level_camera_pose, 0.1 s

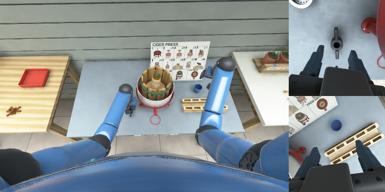R 383 681 491, 13 93 35, 94 0 -33, 80. L -99 875 392, 0 100 0, 99 0 -15, 56. Base. Camera 949, 0 88 48, 100 0 0
R596670373513593535594500467080 L475719348500600500599500485056 B500500500

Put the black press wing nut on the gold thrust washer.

L475720348500600500599500485056
